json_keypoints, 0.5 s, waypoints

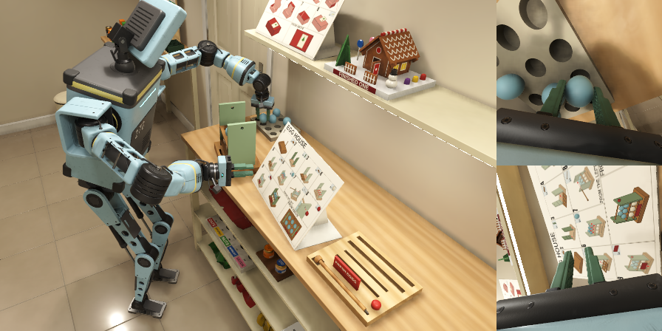R 548 -121 164, 96 29 -4, -4 0 -100, 20. L 533 491 64, 5 17 -98, -98 19 -2, 42. Base. Camera 693 -1254 999, -11 81 -58, 99 14 1
{"right": {"points": [433.1, -155.7, 169.3, 548.6, -120.7, 184.1, 546.9, -120.9, 144.5]}, "left": {"points": [527.6, 470.7, 182.3, 502.9, 496.8, 63.7, 564.1, 484.9, 64.7]}, "base": [0.0, 0.0, 0.000]}

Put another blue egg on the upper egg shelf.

{"right": {"points": [432.8, -155.6, 169.4, 548.4, -120.8, 183.8, 546.7, -121.0, 144.8]}, "left": {"points": [522.1, 404.6, 249.3, 498.6, 422.2, 129.2, 557.3, 414.3, 131.2]}, "base": [-0.3, 0.0, 0.000]}
